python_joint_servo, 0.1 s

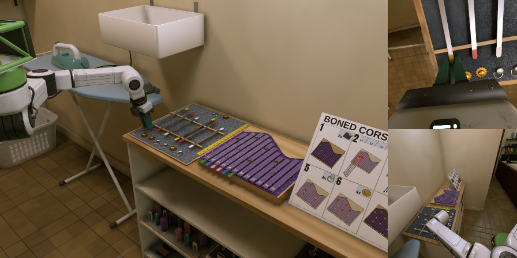R joints -37 84 94 82 -79 -73 155, 907 -80 32, 22 -9 -97, -36 -93 0, 15. Torso joints 327. Base. Camera -269 -798 752, 81 34 -48, 38 -93 -3
arm.servo_j([-0.643, 1.471, 1.643, 1.430, -1.381, -1.267, 2.698])
arm.gripper.move(0.015)
torso.move(0.327)
base.move(0.000, 0.000, 0.000)

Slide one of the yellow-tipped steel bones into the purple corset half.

arm.servo_j([-0.644, 1.462, 1.648, 1.430, -1.371, -1.259, 2.697])
